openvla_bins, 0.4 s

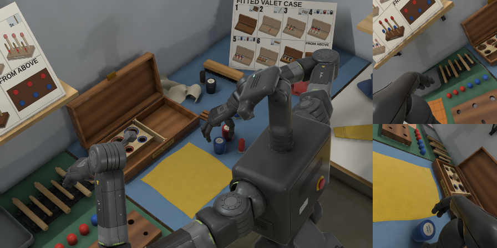R 119 44 1997, 4 72 69, -99 12 -6, 62, tips 15 8 124, 24 85 126, 6 85 126, -10 40 66, -21 40 59. L -250 170 1487, 5 72 69, 81 37 -45, 96, tips 15 12 123, 21 -106 124, 4 -106 125, -13 -107 122, -28 -104 102. Base. Camera 1496, -5 -72 -69

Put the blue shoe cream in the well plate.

129 140 141 128 128 128 165 128 128 128 128 128 128 128 128 128 128 128 128 128 128 128 128 128 128 128 128 128 255 128 128 128 128 128 128 128 128 128 128 128 128 128 128 128 128 128 128
